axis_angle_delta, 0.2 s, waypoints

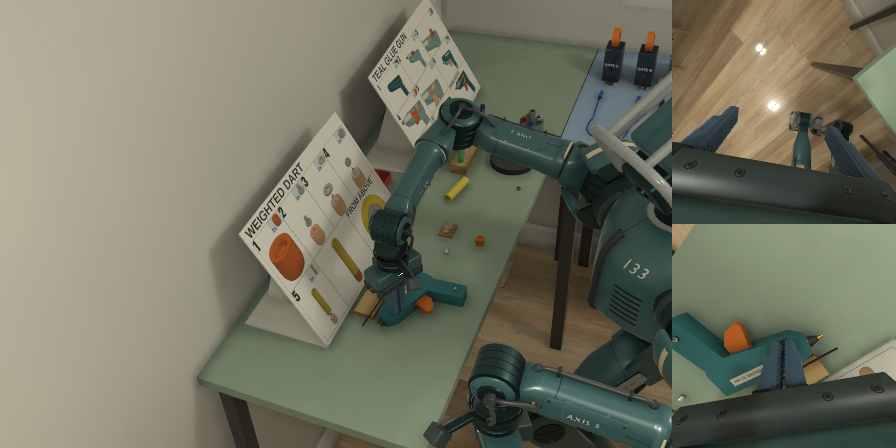R 491 -158 862, 0 0 -100, 86 50 0, 5. L 440 346 1043, 0 0 -100, 0 -100 0, 110. Base. Camera 637 961 2068, -3 -76 -65, -99 13 -10

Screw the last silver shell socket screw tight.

right position: 0.0 0.0 -0.1; rotation: 0.00 0.00 -1.00 28.0; gripper: 0.5
left position: 0.0 0.0 0.0
base: 0.0 0.0 0.0
